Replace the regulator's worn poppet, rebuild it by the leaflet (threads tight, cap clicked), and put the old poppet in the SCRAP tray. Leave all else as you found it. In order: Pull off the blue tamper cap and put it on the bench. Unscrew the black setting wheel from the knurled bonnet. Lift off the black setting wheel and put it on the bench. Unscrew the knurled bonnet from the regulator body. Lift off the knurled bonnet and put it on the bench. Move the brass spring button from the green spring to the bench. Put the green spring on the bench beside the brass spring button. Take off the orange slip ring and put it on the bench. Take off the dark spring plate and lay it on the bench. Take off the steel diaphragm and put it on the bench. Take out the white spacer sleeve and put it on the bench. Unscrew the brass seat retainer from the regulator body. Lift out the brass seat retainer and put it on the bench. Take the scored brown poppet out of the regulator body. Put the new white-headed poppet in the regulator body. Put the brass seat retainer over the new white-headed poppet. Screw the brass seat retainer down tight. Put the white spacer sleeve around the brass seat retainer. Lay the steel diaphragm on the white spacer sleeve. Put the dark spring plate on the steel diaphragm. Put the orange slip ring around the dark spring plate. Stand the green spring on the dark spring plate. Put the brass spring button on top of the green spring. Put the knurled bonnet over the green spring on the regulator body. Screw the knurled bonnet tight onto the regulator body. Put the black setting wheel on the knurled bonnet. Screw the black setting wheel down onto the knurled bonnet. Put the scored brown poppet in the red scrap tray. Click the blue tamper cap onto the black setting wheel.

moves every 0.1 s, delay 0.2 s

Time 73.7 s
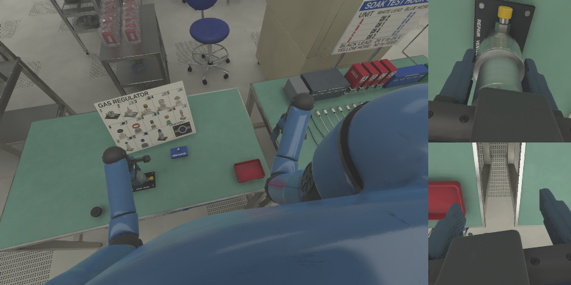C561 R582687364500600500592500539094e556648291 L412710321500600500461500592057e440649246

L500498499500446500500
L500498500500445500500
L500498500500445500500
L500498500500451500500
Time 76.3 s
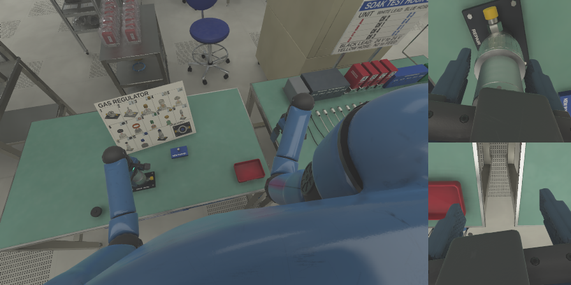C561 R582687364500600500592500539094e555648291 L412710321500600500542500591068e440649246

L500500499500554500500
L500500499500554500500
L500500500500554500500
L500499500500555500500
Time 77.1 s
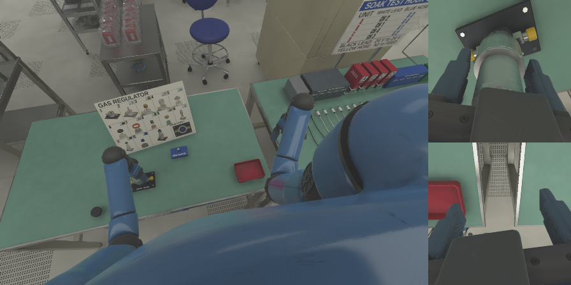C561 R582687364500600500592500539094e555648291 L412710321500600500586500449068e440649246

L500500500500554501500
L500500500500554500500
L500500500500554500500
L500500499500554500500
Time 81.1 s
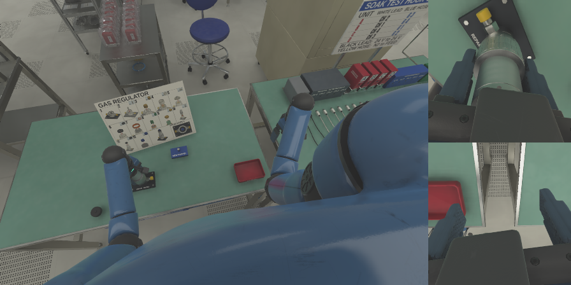C561 R582687364500600500592500539094e556648291 L412709321500600500542500591057e440649246

L500482500500505500500
L500470500500508500500
L500460500500510500500
L500460499500510500500
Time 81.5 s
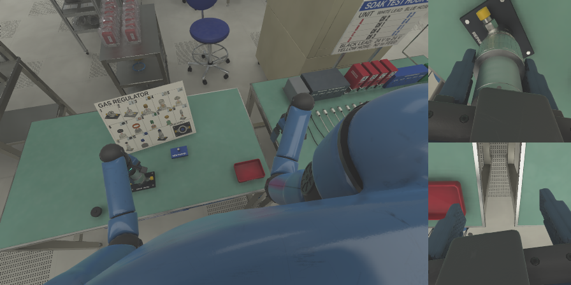C561 R582687364500600500592500539094e556648291 L412702321500600500549500587057e440649246

L498466498499510500500
L490479495499510500500
L480491490500511500500
L469497485500511500500
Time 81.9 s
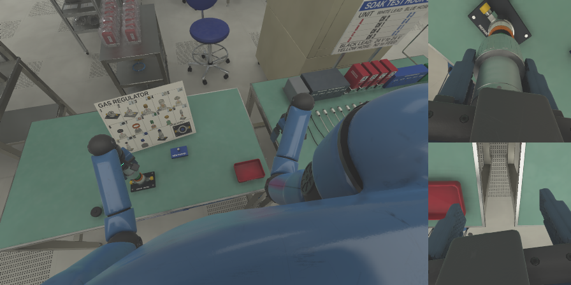C561 R582687364500600500592500539094e555648291 L409687320500600500564500577057e438648248

L462500481500511500500
L459505480500511500500
L459512480500510500500
L460517480500510501500
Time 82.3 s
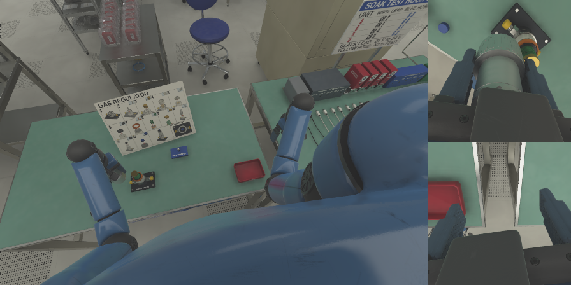C561 R582687364500600500592500539094e556648291 L395688313500600500575499567057e435648246

L460521480500511501500
L460522480500511501500
L459522480500511501500
L459523480500511501500
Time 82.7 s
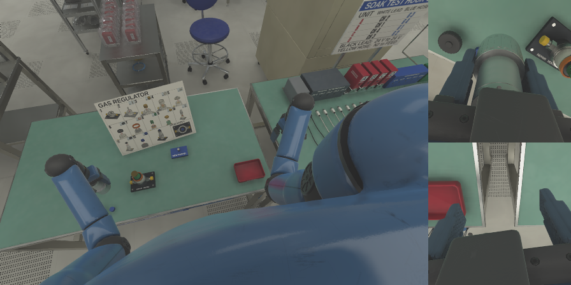C561 R582687364500600500592500539094e555648291 L377697304500600500584499554057e430648244

L459522480500510501500
L460522480500510501500
L462522482500511501500
L472522486500511500500
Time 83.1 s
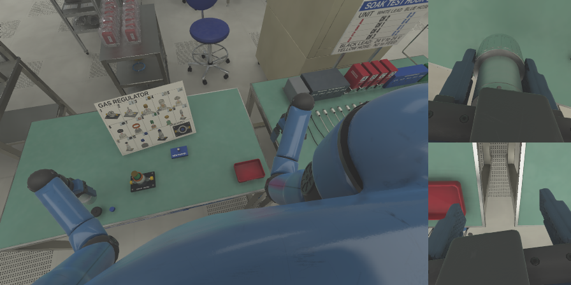C561 R582687364500600500592500539094e556648291 L359707295500600500592500539057e422646245

L483521491500510500500
L492518496500508501500
L498513500500506501500
L500506500
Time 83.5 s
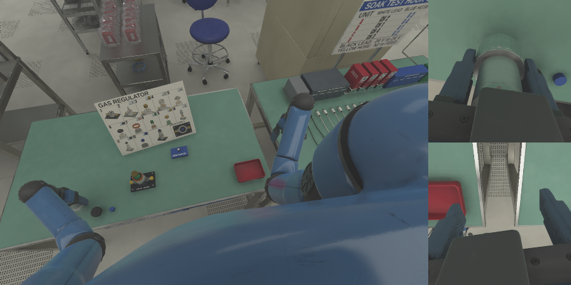C561 R582687364500600500592500539094e556648291 L350717290501600500597499525057e415643246

hold
hold
hold
hold
hold
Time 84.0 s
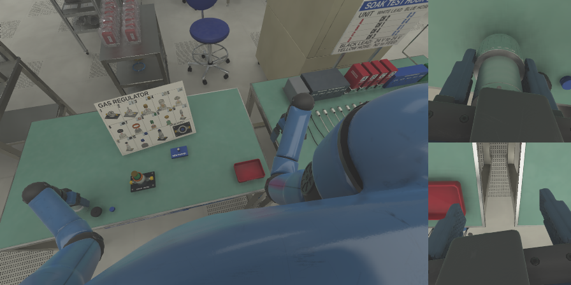C561 R582687364500600500592500539094e556648291 L350719290500600500597500522057e415643247

L501500501
L501500502
L500500501
hold
hold
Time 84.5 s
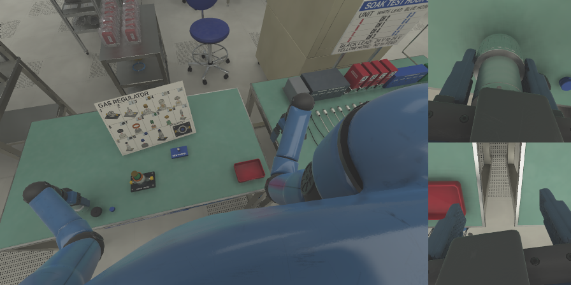C561 R582687364500600500592500539094e556648291 L350719291500600500597500522057e415643247

L500503500
L500508500
L500508500
L500506500500500500510
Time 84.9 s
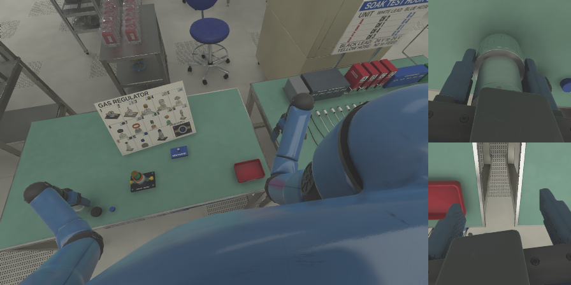C561 R582687364500600500592500539094e556648291 L350721291500600500597500522057e414642247

L500503500
hold
hold
hold
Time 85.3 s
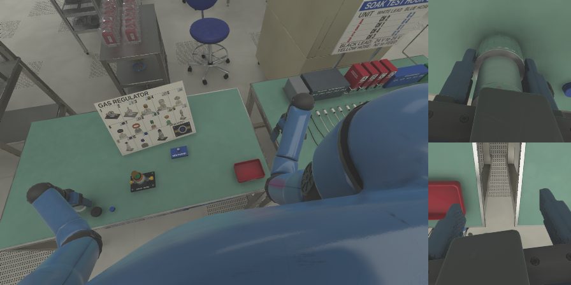C561 R581687364500600500592500539094e555648291 L350723291500600500597500522066e413642248

hold
L500498500
L500492500
L501483500
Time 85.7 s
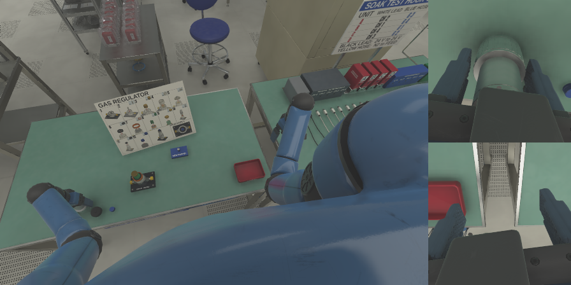C561 R582687364500600500592500539094e556648291 L350723291500600500597500522067e414642248

L501471500
L500461500
L500457500
L503457501500500500473
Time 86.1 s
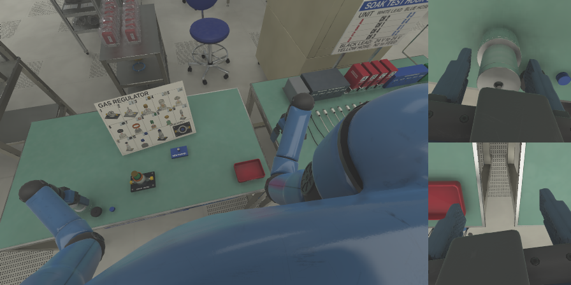C561 R582687364500600500592500539094e556648291 L350710291500600500597500522067e416643246

L512463505
L522472510
L534484516
L543494521
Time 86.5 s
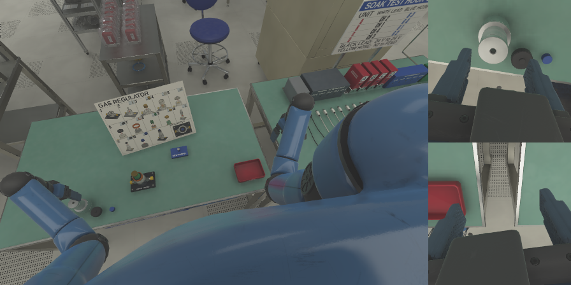C561 R582687364500600500592500539094e556648291 L355694293500600501597500522067e419645246

L548499523
L548500524
L548500524
L547501523
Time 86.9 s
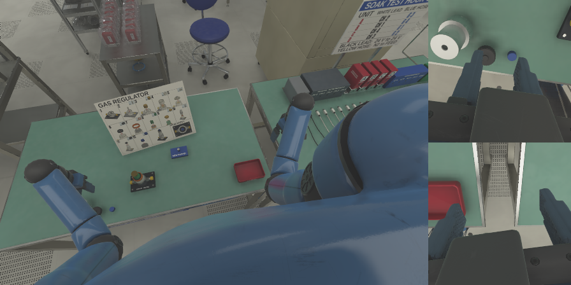C561 R582687364500600500592500539094e555648291 L375693303499600500597501522040e428647245

L548501523
L548500523
L547500523
L544501521
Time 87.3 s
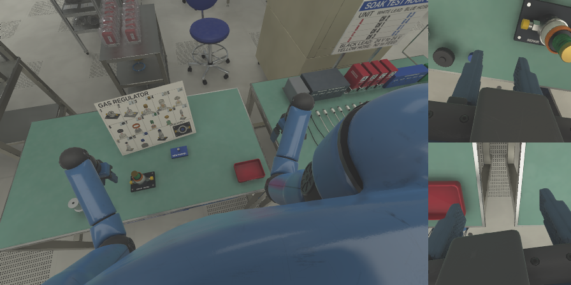C561 R582687364500600500592500539094e556648291 L396693314499600500597501522040e436649245

L535507516
L523512511
L511514506
L503513502
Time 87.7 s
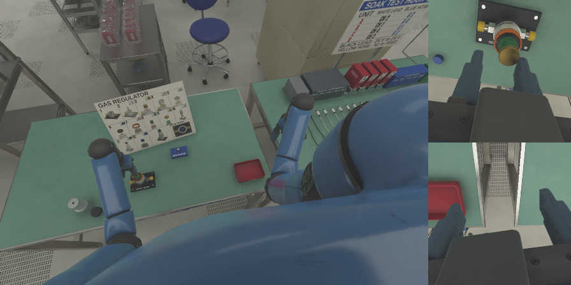C561 R581687364500600500592500539094e555648291 L411696321499600500597501522040e439649247

L500508500
hold
hold
L500499499500500500460
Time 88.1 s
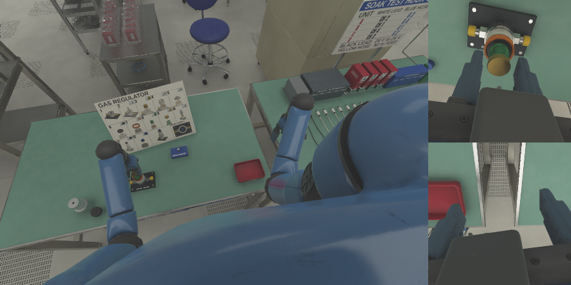C561 R582687364500600500592500539094e556648291 L412699322500600500597500522040e440649247

hold
L500500500
hold
hold
hold
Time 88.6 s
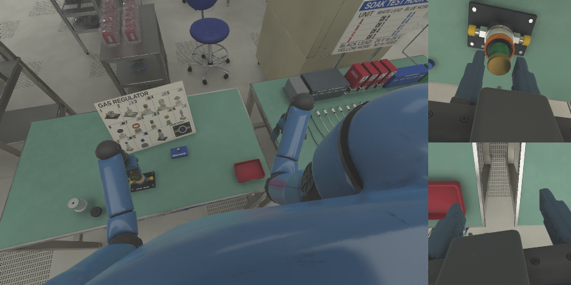C561 R582687364500600500592500539094e555648291 L412699321500600500597500522027e439649247

L500499500
L499495500
L498490499
L491488498
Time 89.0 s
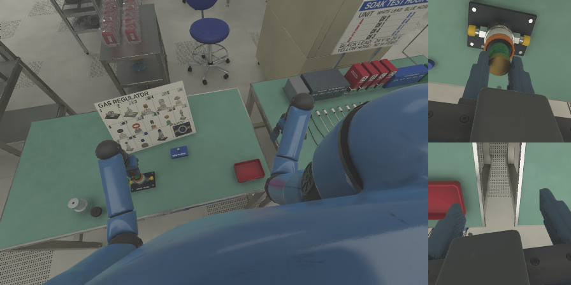C561 R582687364500600500592500539094e555648291 L412698321500600500597500522026e439649247

L482489496
L472497494
L464506492
L459516491
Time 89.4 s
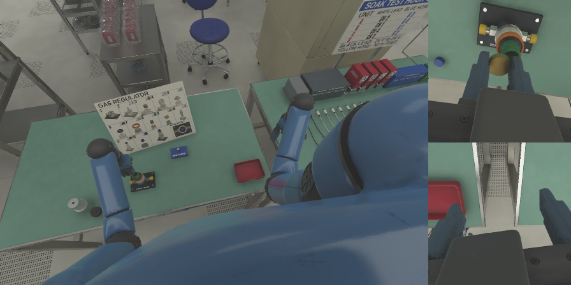C561 R582687364500600500592500539094e555648291 L404695320500600500597500522026e437648248

L457523491
L458527490
L458529491
L458531491
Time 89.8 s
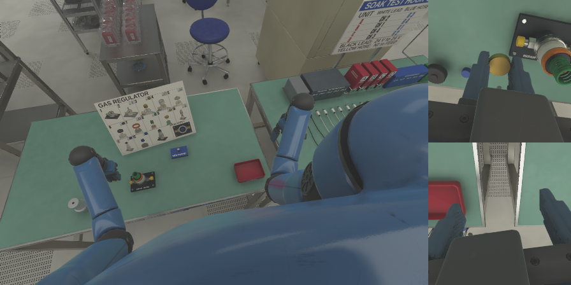C561 R582687364500600500592500539094e556648291 L386704316501600500597499522026e431647250

L458530491
L461528491
L466525492
L477518495
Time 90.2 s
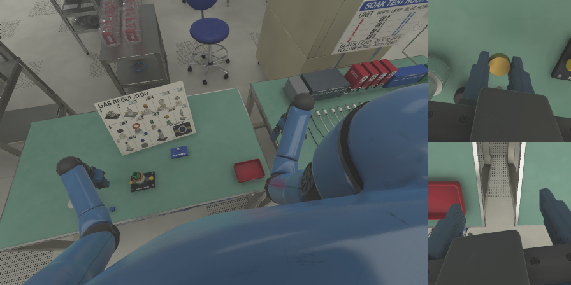C561 R582687364500600500592500539094e556648291 L368718312501600500597499522026e421643254

L487510497
L495504499
hold
L500499500
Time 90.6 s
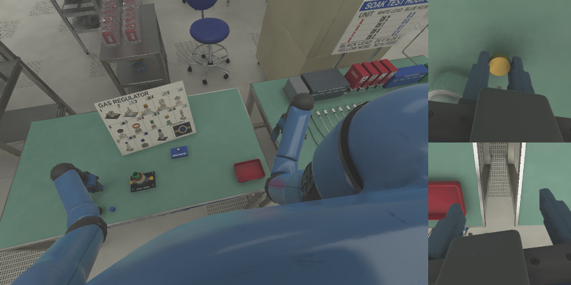C561 R582687364500600500592500539094e556648291 L361724310500600500597500522026e415640257

hold
L500501500
L500505500
L500508500
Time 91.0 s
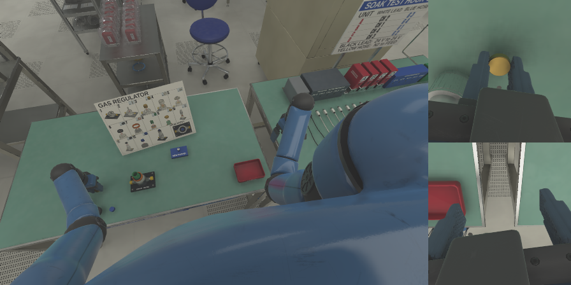C561 R582687364500600500592500539094e556648291 L361724310500600500597500522026e415640257

L500508500
L500506499500500500514
L500503499
hold
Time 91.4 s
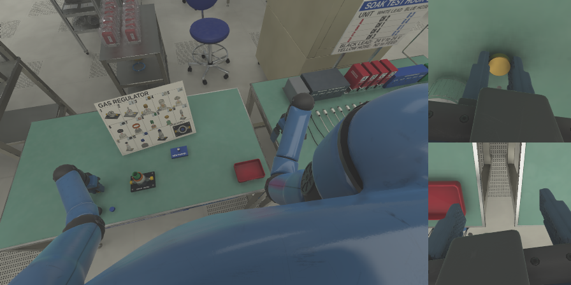C561 R582687364500600500592500539094e556648291 L361727310500600500597500522026e414639258

hold
hold
L500500500
L500499500
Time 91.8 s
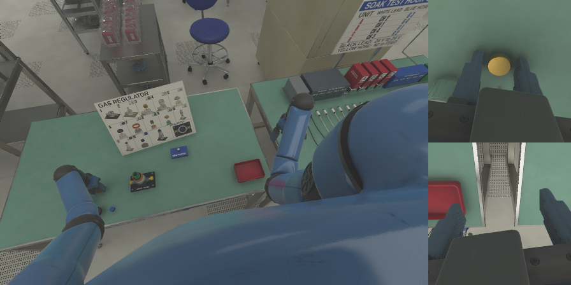C561 R582687364500600500592500539094e556648291 L361727310500600500597500522040e414639258

L501492500
L503485500
L512479503
L524474506
L535473508
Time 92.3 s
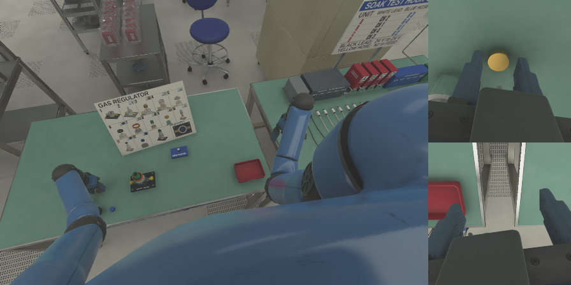C561 R582687364500600500592500539094e556648291 L362723310500600500597500522040e417641255

L542473509
L545473509
L546472510
L546473510
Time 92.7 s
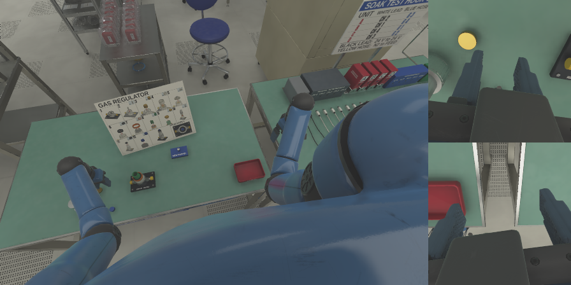C561 R582687364500600500592500539094e555648291 L378711314499600500597500522040e428646250

L545473510
L545475510
L544478510
L537488508
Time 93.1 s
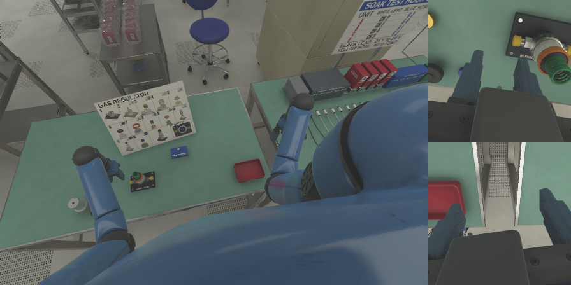C561 R582687364500600500592500539094e556648291 L398699318499600500597501522040e436648248

L527500506
L514514503
L504523501
L500522500
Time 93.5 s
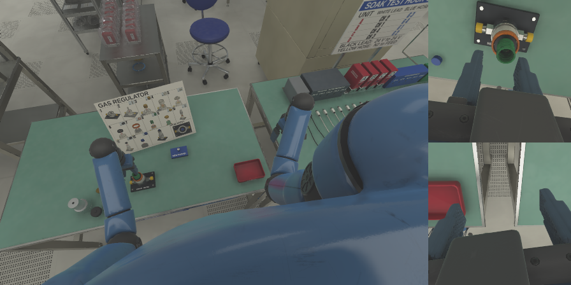C561 R581687364500600500592500539094e555648291 L412696321499600500597500522040e439649247

L500516500
L500508500
hold
hold
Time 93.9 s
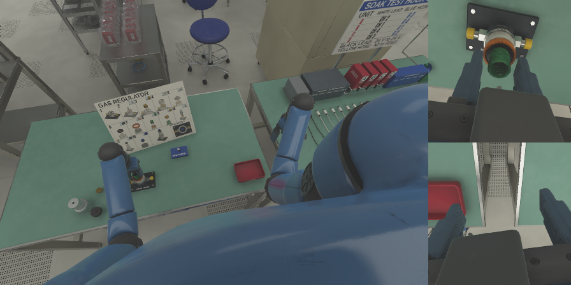C561 R582687364500600500592500539094e556648291 L412704321500600500597500522040e440649246

L500499500500500500460
hold
hold
hold
hold
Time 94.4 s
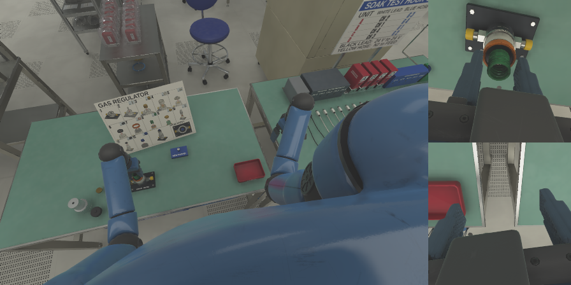C561 R582687364500600500592500539094e556648291 L412704321500600500597500522040e440649246

hold
L500499500
L500492500
L498486500
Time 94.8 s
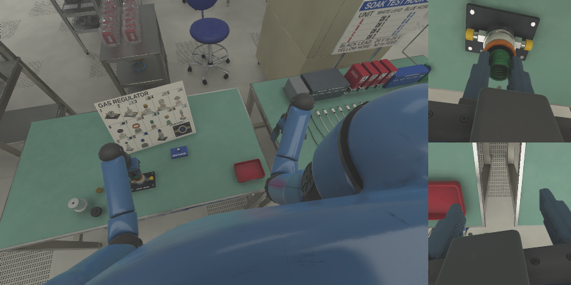C561 R582687364500600500592500539094e555648291 L412704321500600500597500522026e439649246

L488487500
L477492500
L466504500
L457515500
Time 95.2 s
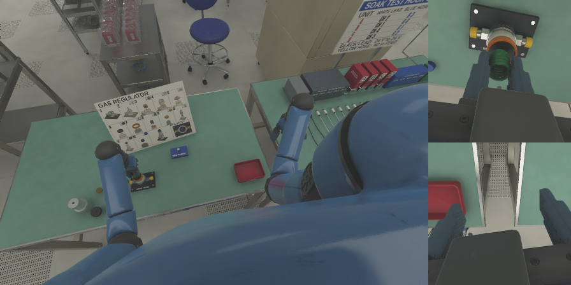C561 R582687364500600500592500539094e555648291 L408699322500600500597500522026e437648248

L454520499
L454522500
L454523500
L454522500
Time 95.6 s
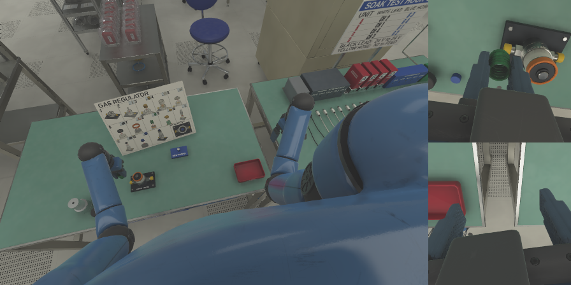C561 R582687364500600500592500539094e556648291 L390706321501600500597499522026e429645254

L458522500
L463522500
L476519500
L489513500
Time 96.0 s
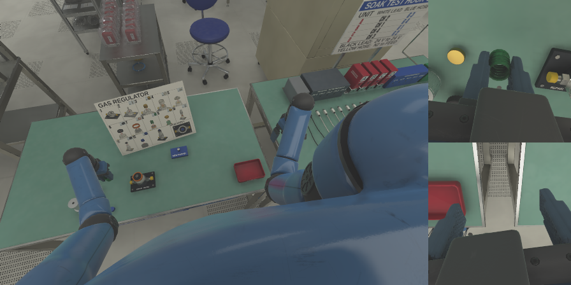C561 R582687364500600500592500539094e556648291 L371716321501600500597499522026e417638262

L497507500
hold
hold
hold
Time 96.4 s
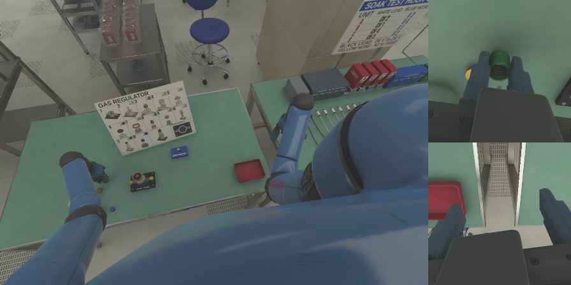C561 R582687364500600500592500539094e556648291 L366722321500600500597500522026e415636264

L500505500
L500509500
L500509500
L500506500500500500531
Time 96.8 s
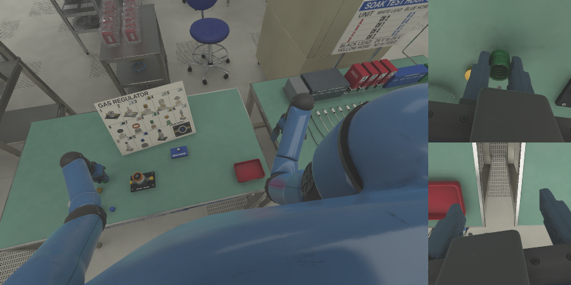C561 R582687364500600500592500539094e555648291 L366723321500600500597500522026e414636265

L500503500
hold
hold
hold
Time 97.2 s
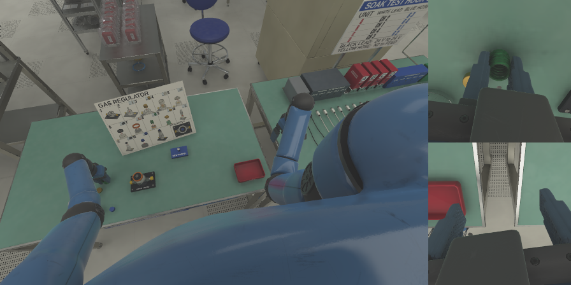C561 R581687364500600500592500539094e555648291 L366725321500600500597500522026e413635266

hold
hold
hold
L500498499
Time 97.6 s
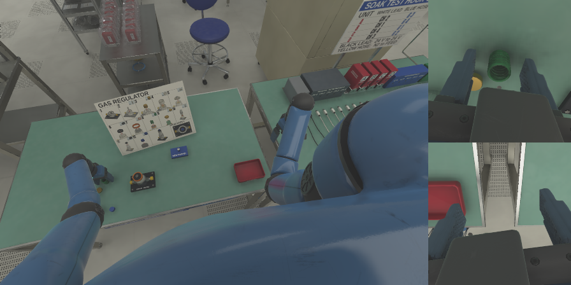C561 R582687364500600500592500539094e556648291 L366726321500600500597500522057e413635265

L500493499
L500487500
L501481500
L503477499
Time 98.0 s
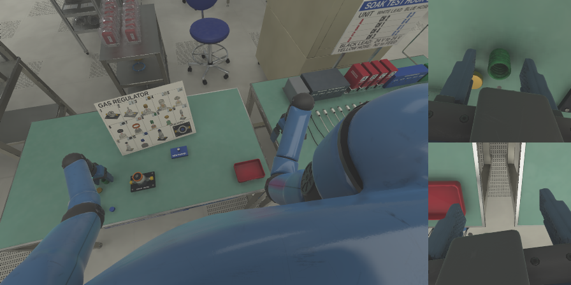C561 R582687364500600500592500539094e555648291 L366723321500600500597500522057e414636264

L512475500
L523475500
L535475500
L545476500
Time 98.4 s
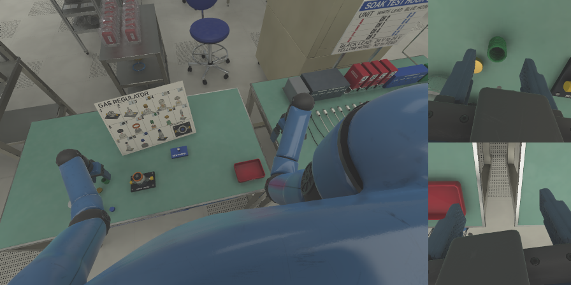C561 R582687364500600500592500539094e556648291 L370713321500600500597500522057e420640259

L550481500
L550487499
L550494499
L549499500
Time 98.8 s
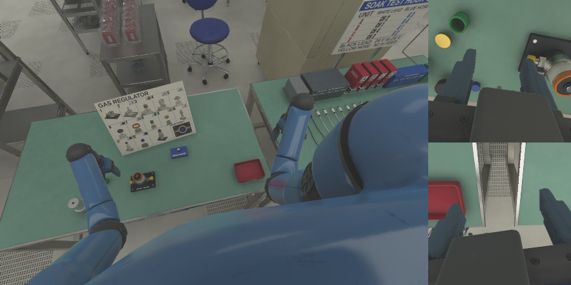C561 R582687364500600500592500539094e555648291 L389703321500600500597500522057e432646252

L542501500
L533502500
L520508500
L508514500
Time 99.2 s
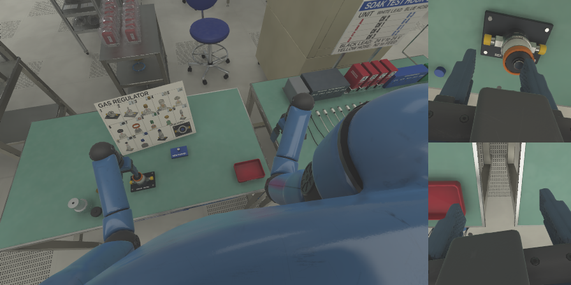C561 R582687364500600500592500539094e555648291 L408703321500600500597500522057e439649247

L502515500
L500512500
L500506500
hold
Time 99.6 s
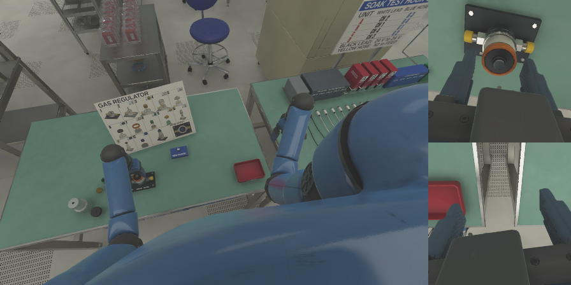C561 R582687364500600500592500539094e555648291 L412708321500600500597500522057e440649246

hold
L500500500500500500460
L500500500500500500460
L500500500500500500460
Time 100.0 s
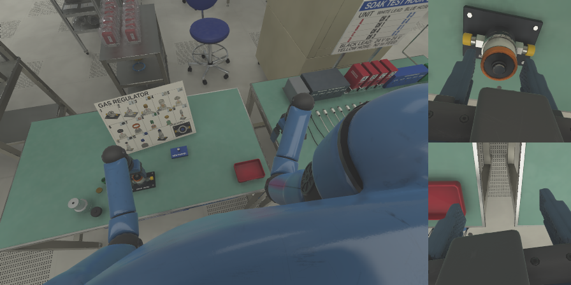C561 R582687364500600500592500539094e555648291 L412709321500600500597500522057e439649246

L500500500500500500460
L500500500500500500490
L500500500500500500490
L500496500500500500490
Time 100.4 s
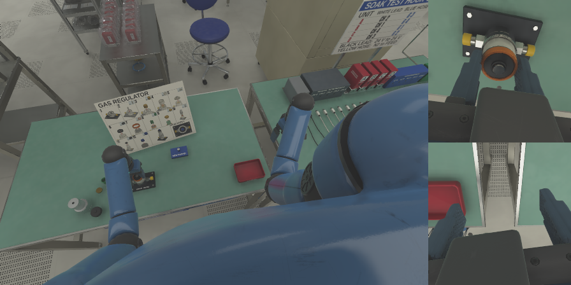C561 R582687364500600500592500539094e556648291 L412709321500600500597500522043e440649247

L500491500
L499486499
L499482499
L494483496
